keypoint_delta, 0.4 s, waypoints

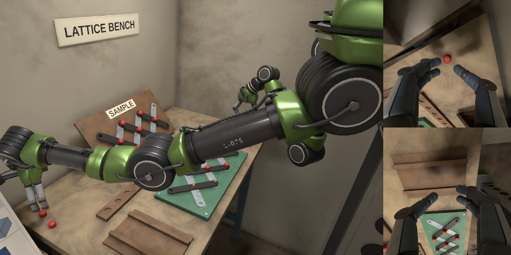R 274 517 1072, 1 100 0, 89 -1 -45, 35, tips 0 -26 145, 12 25 146, -12 26 147. L -421 576 561, 7 100 -7, -49 10 87, 24, tips 0 21 145, 12 -20 146, -12 -20 147. Base. Camera 613, 2 47 88, 100 -5 0

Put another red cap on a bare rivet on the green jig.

R500500500496500502504500498t500500500i500499500m500500500 L502530496497500499493503507t500498500i500502500m500502500 B500500500
